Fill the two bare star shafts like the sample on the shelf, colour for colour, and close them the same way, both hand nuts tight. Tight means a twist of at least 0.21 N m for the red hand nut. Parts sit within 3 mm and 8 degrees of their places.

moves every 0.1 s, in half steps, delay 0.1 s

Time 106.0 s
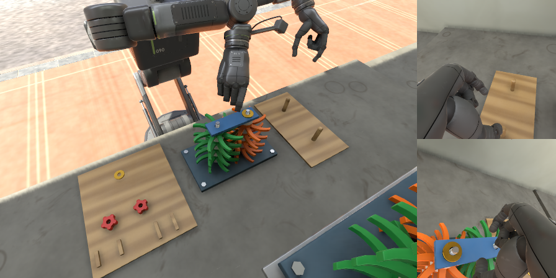C554 R515598353502599489488490401027t516517606i516576608m506544574r490540566l479540559e438555373 L578597410477586455411500545033t515486624i515420625m507457574r490460566l479461560e577583516

R394498463e399476476
R393506466e401482482
R392518468503502501500e400504478
R398534472e404518478
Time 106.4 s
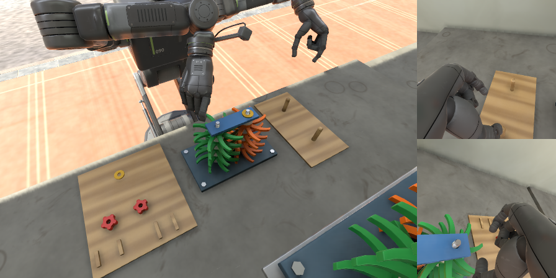C554 R493599345502599489488490401027t516517606i516576608m506544574r490540566l478539559e416551366 L578597409477587455411500545033t515486624i515420625m507457574r490460566l479461560e577584516

R401548475505500502500
R407558482505500502500
R411566485505500502500
R413568486504500500500
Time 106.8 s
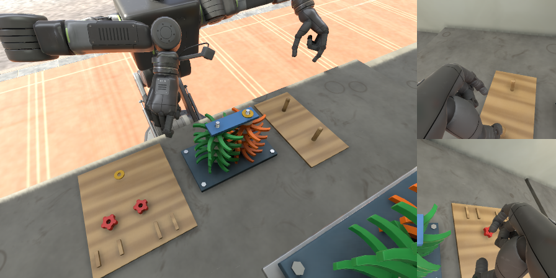C554 R472608340501600492487493401027t516517606i516576608m506544574r490540566l478539559e395557363 L578597409477587455411500545033t515486624i515420625m507457574r490460566l479461560e577583516

R413566486504500500500
R411568486506500500500
R413568486507500502500
R413568486
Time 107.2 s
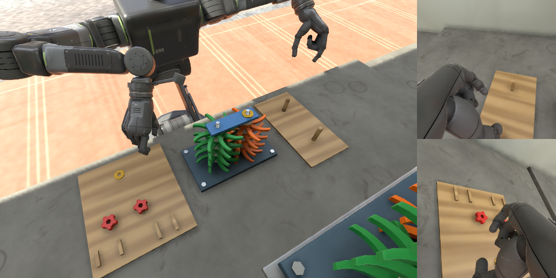C554 R454623337501600496488496401027t516517606i516576608m506544574r490540566l478539559e377567362 L578597409477587455411500545033t515486624i515420625m507457574r490460566l479461560e577584516

R414566488503500501500
R412566488
R414568488503500501500
R423560489
